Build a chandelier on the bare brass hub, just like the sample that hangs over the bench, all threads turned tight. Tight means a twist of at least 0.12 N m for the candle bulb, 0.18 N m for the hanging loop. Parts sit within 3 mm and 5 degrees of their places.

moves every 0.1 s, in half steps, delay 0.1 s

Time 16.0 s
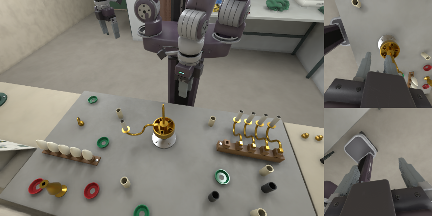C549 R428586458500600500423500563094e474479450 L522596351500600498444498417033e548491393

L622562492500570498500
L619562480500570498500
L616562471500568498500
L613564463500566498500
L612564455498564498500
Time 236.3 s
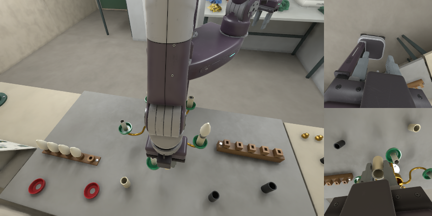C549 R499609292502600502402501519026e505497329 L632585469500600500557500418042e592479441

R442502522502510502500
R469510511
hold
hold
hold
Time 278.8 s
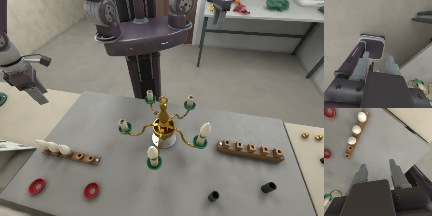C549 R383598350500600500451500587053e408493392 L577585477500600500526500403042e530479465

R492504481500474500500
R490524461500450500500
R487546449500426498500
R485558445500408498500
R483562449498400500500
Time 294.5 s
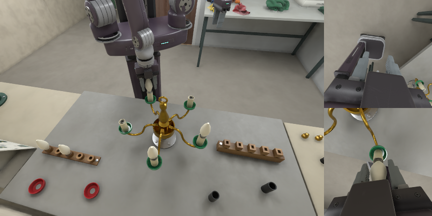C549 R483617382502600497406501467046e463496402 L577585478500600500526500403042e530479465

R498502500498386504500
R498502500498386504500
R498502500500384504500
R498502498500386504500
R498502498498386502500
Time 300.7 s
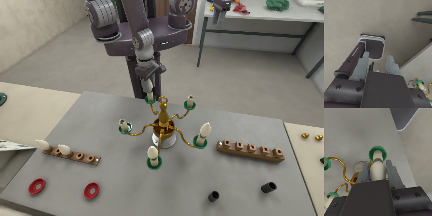C549 R483617382501600497550502587046e463497403 L577585478500600500526500403042e530479465

R500502500500484500500
R498502500500458500500
R498502500498428500500
R498502498498402502500
R498502500498388502500
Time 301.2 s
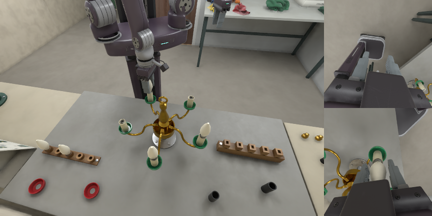C549 R483617382502600497524503597046e463497403 L577585478500600500526500403042e530479465

R498502500500384504500
R498502500500384504500
R500502500500384502500
R498502500500386502500
R498502500498384502500
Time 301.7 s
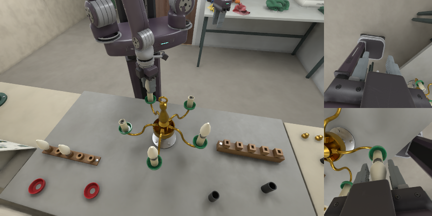C549 R483617382502600497429503571046e463497402 L577585478500600500526500403042e530479465

R498502500498396502500
R498502500498418502500
R498502500500448502500
R500502500500476502482
hold
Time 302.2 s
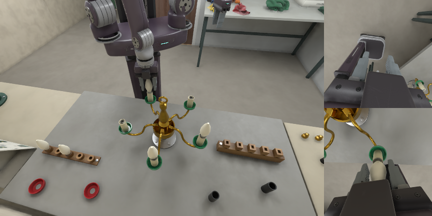C549 R483617382502600497400502497046e464497402 L577585478500600500526500403042e530479465

hold
hold
hold
R498502500500512498494
R498502500500528498500
R498502500500548498500
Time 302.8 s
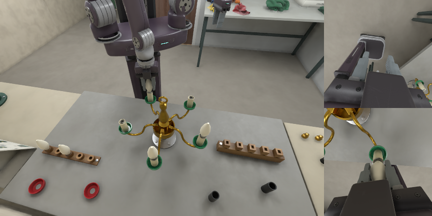C549 R483617382501600497400501498033e464497402 L577585478500600500526500403042e530479465

R498502500502564498500
R498502500502566498500
R498502500500554498500
R498502500500544500500
R498502500500538500500
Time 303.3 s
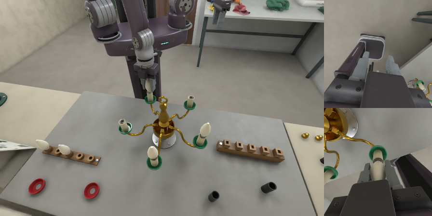C549 R483617382502600497411503545033e463497402 L577585478500600500526500403042e530479465

R498502500500536500500
R498502500500536498500
R498502500500536498500
R498502500500536500500
R498502500500530500500
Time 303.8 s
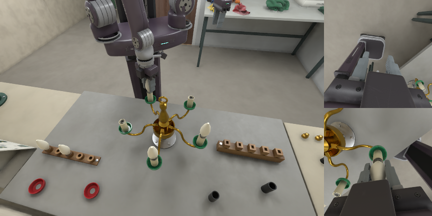C549 R483617382502600497431504572033e463497402 L577585478500600500526500403042e530479465

R498502500500488500500
hold
hold
hold
hold
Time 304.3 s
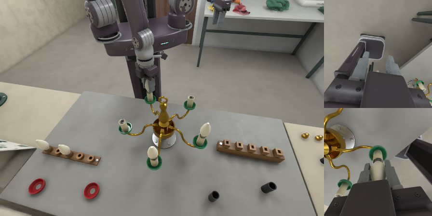C549 R483617382502600496432504573033e463497402 L577585478500600500526500403042e530479465

R500502500500514498500
R500502500500530498500
R498502500500534498500
R496502500500530500500
R496502500500518500500
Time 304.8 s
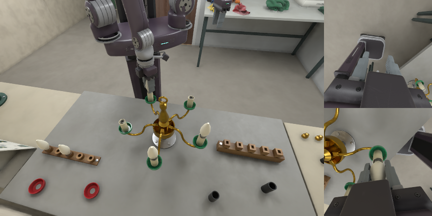C549 R483617382502600496446504584033e463497402 L577585478500600500526500403042e530479465

hold
hold
R498502500500502500513
hold
R498502500
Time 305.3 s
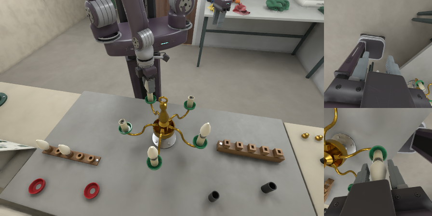C549 R483617382502600496450504587046e463497403 L577585478500600500526500403042e530479465

hold
R498500500
R498488500
R498472500
R498452500
R496436502
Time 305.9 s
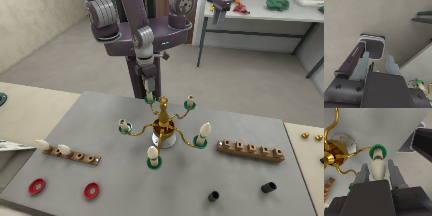C549 R483614382502600496451504587046e461495404 L577585478500600500526500403042e530479465

R490430499
R479434494502494502500
R443458475502484502500
R407484457502476502500
R386508447500470502500
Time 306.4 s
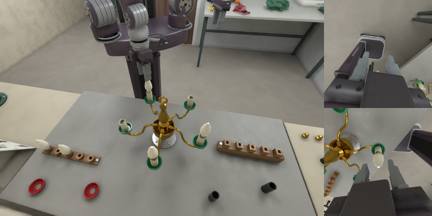C549 R478598380502600497446504584046e451485412 L577585478500600500526500403042e530479465

R382522443500464502503
R380530443500460504500
R380532445500458504505
R380534445498456504500
R380536445498454504500
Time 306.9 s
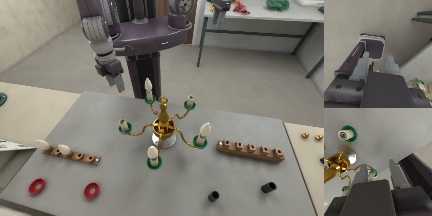C549 R448602366503600498422503563051e439487402 L577585478500600500526500403042e530479465

R380538445498452504500
R382538445498452504503
R382538445498452504500
R382540445500452504500
R380542447500454504500
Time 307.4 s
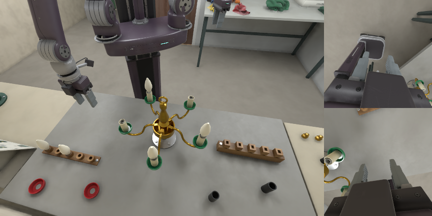C549 R418611351503600499403503526054e423496388 L576585478500600500526500403042e530479465

R380542445498454504500
R382542445498454502500
R382542445498456502500
R384546447498460504500
R386548449498464504500
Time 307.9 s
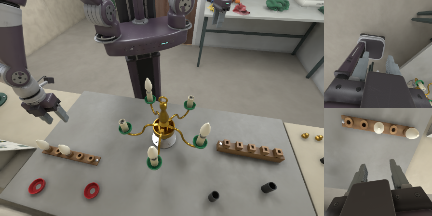C549 R391620338502600500401502489054e405512377 L576585477500600500526500403042e530479465

R397548452498468502500
R410548459498474502500
R437542474498482502500
R464532485498490504500
R487518493
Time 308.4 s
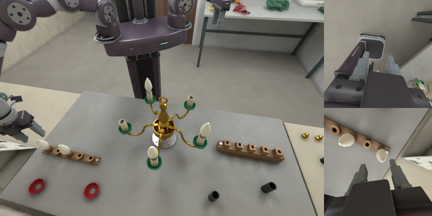C549 R364632326502600501408502460054e392533371 L576585477500600500526500403042e530479465

R498508500
hold
hold
R500512502
R500526504
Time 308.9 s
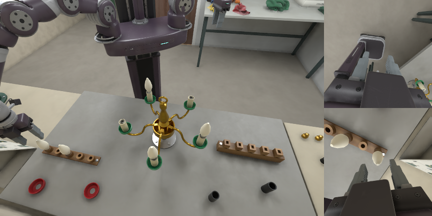C549 R362634325500600500409500459054e391536371 L576585477500600500526500403042e530479465

R500546504
R502558504
R502566502
R502564502
R500550502
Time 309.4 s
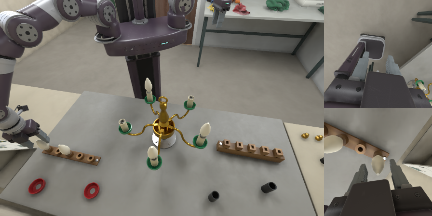C549 R362646325500600500409501459054e390545370 L576585477500600500526500403042e530479465

R500534500
R500518500
R502508502
hold
hold
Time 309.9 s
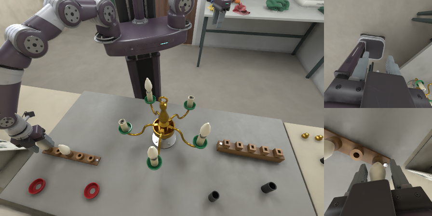C549 R362654325500600500409500459054e390552369 L576585477500600500526500403042e530479465

hold
hold
hold
R502500502
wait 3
R500500502500500500460
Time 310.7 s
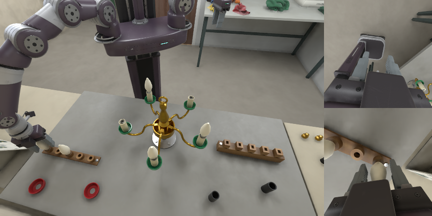C549 R362654325500600500409500459054e390552369 L576585477500600500526500403042e530479465

R500500502500500500460
R500500500500500500461
hold
R502494502
R502482502
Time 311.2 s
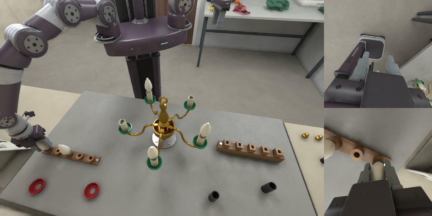C549 R362654325500600500409500459033e390552369 L576585477500600500526500403042e530479465

R508462501500492500500
R518440502500480498500
R543428508500462498500
R574424515500442498500
R598430518502426498500
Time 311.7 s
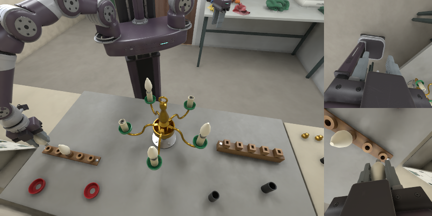C549 R368641326500600499419500442033e392539370 L576585477500600500526500403042e530479465

R610436519502414498500
R610444519502406496500
R610448519502404496500
R608452519500402496500
R608456519500400496500
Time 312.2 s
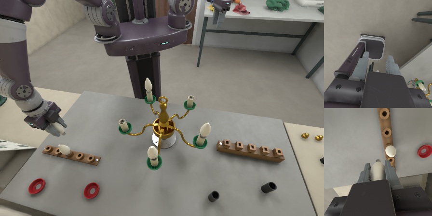C549 R395625331501600500484500401033e408518372 L576585477500600500526500403042e530479465

R608458517500400496500
R608458519500400496500
R610458519500402496500
R613460521500402496500
R617462521500404496500
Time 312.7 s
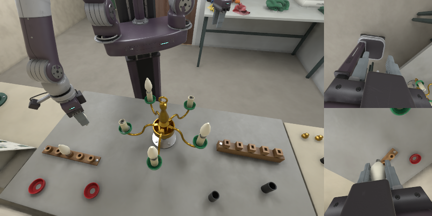C549 R423614335502600500567499425033e425505378 L576585477500600500526500403042e530479465

R619464520500408496500
R614470519500420496500
R604480518500434496500
R582492514500452496500
R551506509500470496500
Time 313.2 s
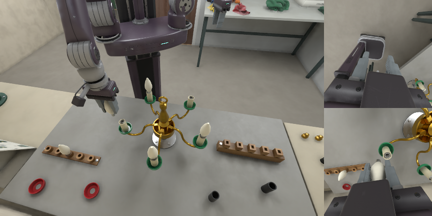C549 R450606340502600500598498482033e440498384 L577585478500600500526500403042e530479465

R525512506500484498500
R508508503
hold
hold
R500508496
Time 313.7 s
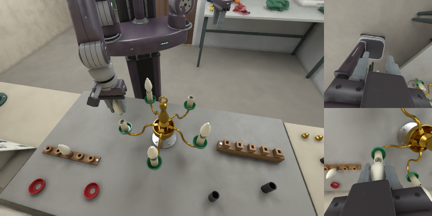C549 R457607341504600501600497497033e444499385 L577585477500600500526500403042e530479465

R499516488
R498524484498500498500
R498526484
R499520492
R500514498
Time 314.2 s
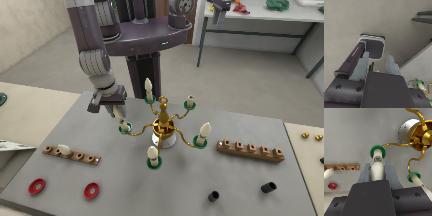C549 R457612338504600500600496497033e444502381 L577585477500600500526500403042e530479465

R500510502
R500510502
R500510502
R498510500
R498506500
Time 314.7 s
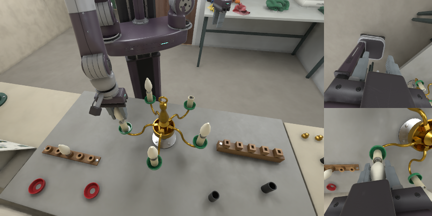C549 R457614338504600500600496497033e444504380 L577585477500600500526500403042e530479465

hold
hold
R500504502500500500505
R500508502
R500510500
R500510500500504500500
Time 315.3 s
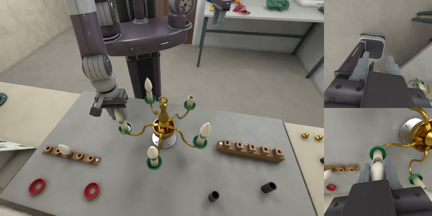C549 R457615338504600500600496497033e445504380 L577585477500600500526500403042e530479465

R500506502502526500500
R500504502502552500500
R500504502504582502500
R500504502506602501500
R500504502506612501500
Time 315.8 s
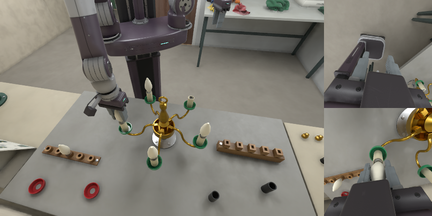C549 R457616338504600500593496463033e445505379 L576585478500600500526500403042e530479465

R500504502506614503500
R500504504506616503500
R500504504506616501500
R500504504506616501500
R500504502508616501500
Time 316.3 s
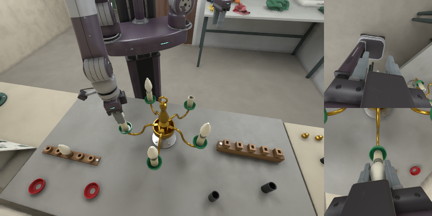C549 R457616338504600501517500401033e445505379 L576585477500600500526500403042e530479465

R502504502508614501500
R502504502506614501500
R502504502506616501500
R502504502506616499500
R504504502506616499500
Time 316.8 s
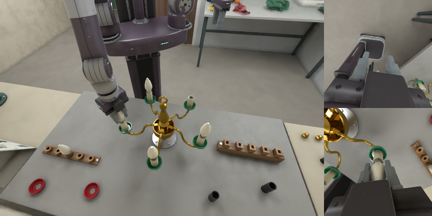C549 R457616338504600502423504436033e445505378 L576585477500600500526500403042e530479465

R504504502506616499500
R504504502506616499500
R504504502506616497500
R504504502506616497500
R506504499504616500500
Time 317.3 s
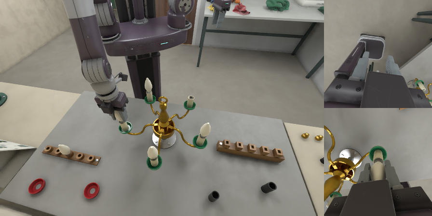C549 R457616338505600502406504534033e445505378 L576585477500600500526500403042e530479465

R504504500504616500500
R504506502504616500500
R504506502506614501500
R504506502506614501500
R504506502506616501500
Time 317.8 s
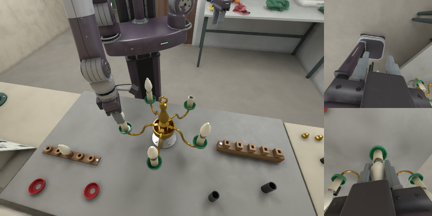C549 R457616338506600500472502596033e444504377 L576585478500600500526500403042e530479465

R504506502504616502500
R504506502504616502500
R502506502506612501500
R502506502506594501500
R502504502504572500500
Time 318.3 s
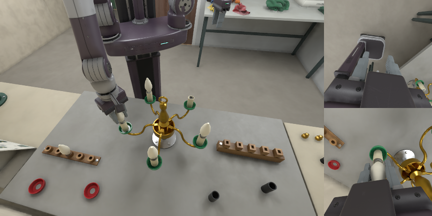C549 R457616338505600499569497573033e445504377 L576585478500600500526500403042e530479465

R502504502502540500500
hold
hold
hold
R500502500500500500500
hold
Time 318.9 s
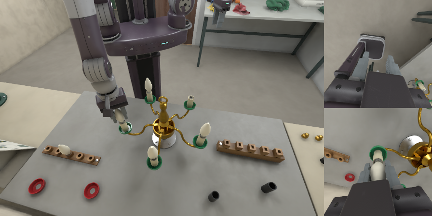C549 R457617338504600499593496537033e445504377 L576585478500600500526500403042e530479465

hold
hold
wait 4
R498502502500500500513
hold
hold
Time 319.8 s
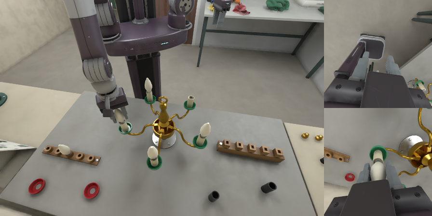C549 R457617338504600500593496537046e445504377 L577585477500600500526500403042e530479465

hold
R500502500500494500500
R502502502502472498500
R504500502502446498500
R502500502498416498500
R500502502496396498500
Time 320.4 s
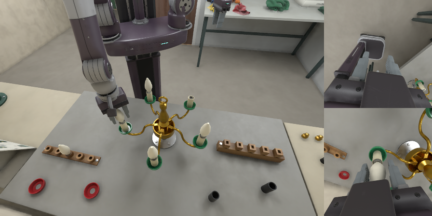C549 R457617338505600501584495554046e445504377 L577585477500600500526500403042e530479465

R500502502496388496500
R500502502496386496500
R498502500494386497500
R498502500494386499500
R498502500496386498500
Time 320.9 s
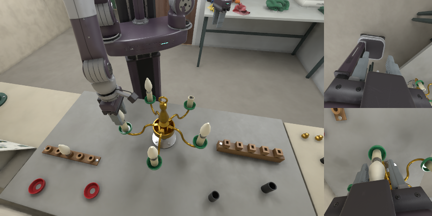C549 R457617338505600501501499600046e445505377 L577585477500600500526500403042e530479465

R500500502496386498500
R500502502496386496500
R500502502496386496500
R498502500496386498500
R498500500494384499500
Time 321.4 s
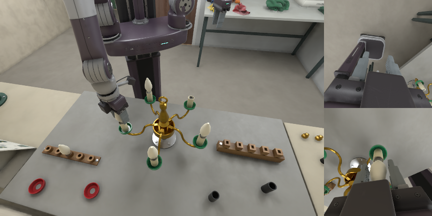C549 R457617338505600501415504552046e445505377 L577585477500600500526500403042e530479465

R498502502494384499500
R498502502496386498500
R500502502496386498500
R500502502496386496500
R500502500496386496500
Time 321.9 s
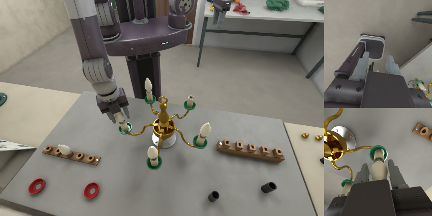C549 R457617338505600501412505453046e445505378 L577585477500600500526500403042e530479465

R498502500494386499500
R498502502494386499500
R498500502494386499500
R498500500496386498500
R500502500496386498500
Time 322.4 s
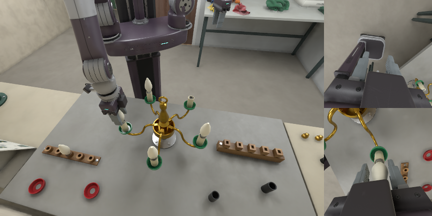C549 R457617338505600501495501400046e445505378 L577585477500600500526500403042e530479465

R500502502496386496500
R500502502494386497500
R498502500494386497500
R498502500494390499500
R498500500496408498500
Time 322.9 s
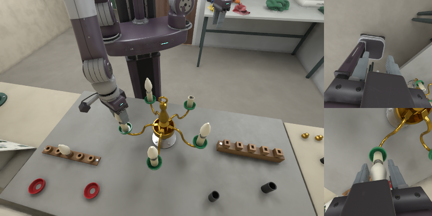C549 R457617338505600501583496445046e445506378 L577585477500600500526500403042e530479465

R500500500496432498500
R500502502498464498500
R498502502500488500500
hold
hold
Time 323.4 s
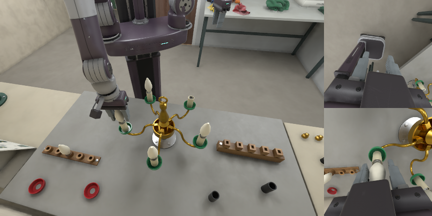C549 R457617338505600501600495493046e445506379 L577585477500600500526500403042e530479465

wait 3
R498502502
hold
hold
R500502500500500500483
hold
hold
